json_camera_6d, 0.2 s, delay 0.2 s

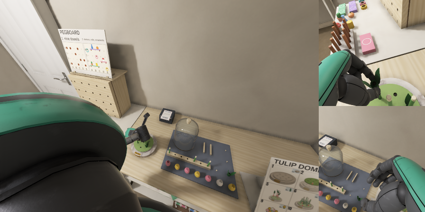R 400 110 236, -40 64 66, 30 -59 75, 30, tips 15 24 125, 21 69 126, 4 70 125, -12 70 122, -28 72 109. L -154 192 700, 10 47 88, 97 16 -19, 3, tips 15 -35 125, 16 -61 125, 7 -44 66, -10 -42 59, -22 -40 54. Base. Head 42 38. Camera 714, 0 -78 -62
{"right": {"position": [0.400, 0.110, 0.236], "rotation": [-0.868, -0.494, -0.046, 0.295, -0.588, 0.753], "gripper": 0.030, "thumb": [0.015, 0.024, 0.125], "index": [0.021, 0.069, 0.126], "middle": [0.004, 0.070, 0.125], "ring": [-0.012, 0.070, 0.122], "little": [-0.028, 0.072, 0.109]}, "left": {"position": [-0.154, 0.192, 0.700], "rotation": [0.227, -0.869, 0.440, 0.969, 0.157, -0.190], "gripper": 0.003, "thumb": [0.015, -0.035, 0.125], "index": [0.016, -0.061, 0.125], "middle": [0.007, -0.044, 0.066], "ring": [-0.010, -0.042, 0.059], "little": [-0.022, -0.040, 0.054]}, "base": [0.000, 0.000, 0.000], "head": [0.733, 0.665]}

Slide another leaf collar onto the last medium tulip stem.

{"right": {"position": [0.401, 0.110, 0.236], "rotation": [-0.868, -0.494, -0.046, 0.295, -0.588, 0.753], "gripper": 0.030, "thumb": [0.015, 0.024, 0.125], "index": [0.021, 0.069, 0.126], "middle": [0.004, 0.069, 0.125], "ring": [-0.012, 0.070, 0.122], "little": [-0.028, 0.072, 0.109]}, "left": {"position": [-0.154, 0.212, 0.715], "rotation": [0.227, -0.869, 0.440, 0.969, 0.156, -0.190], "gripper": 0.000, "thumb": [0.015, -0.040, 0.123], "index": [0.016, -0.055, 0.124], "middle": [0.007, -0.044, 0.067], "ring": [-0.010, -0.042, 0.059], "little": [-0.021, -0.040, 0.054]}, "base": [0.000, 0.000, 0.000], "head": [0.732, 0.665]}
